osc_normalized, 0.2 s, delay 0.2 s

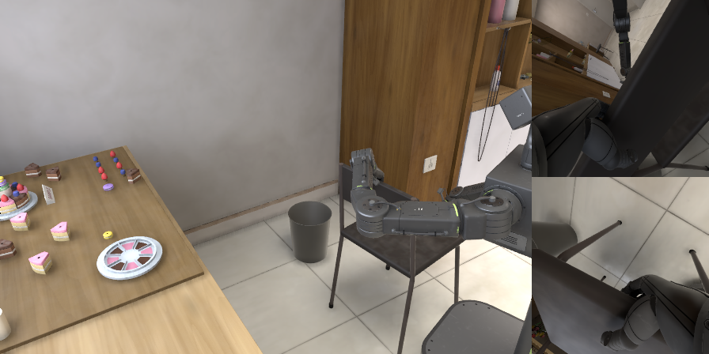R 486 -316 440, 50 86 1, 2 0 -100, 51, tips 13 7 104, 19 70 106, 3 71 105, -11 71 102, -23 77 91. L 541 41 757, 30 -6 -95, 19 98 0, 41, tips 13 -14 105, 18 -68 105, 3 -67 105, -10 -66 102, -23 -68 92. Base. Camera -207 1314 1642, 62 -61 -50, -72 -69 -5

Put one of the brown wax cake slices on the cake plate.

[-0.045, -0.070, 0.002, 0.000, 0.000, 0.000, -0.48, 0.000, -0.025, 0.000, -0.001, 0.026, -0.001, 0.000, 0.025, 0.000, 0.000, 0.026, 0.000, 0.000, 0.020, -0.010, 0.001, 0.003, 0.085, 0.000, 0.000, 0.000, -0.38, 0.000, 0.049, 0.000, 0.000, -0.047, 0.001, 0.001, -0.053, 0.001, 0.002, -0.053, -0.001, 0.000, -0.052, -0.003, 0.000, 0.000, 0.000]
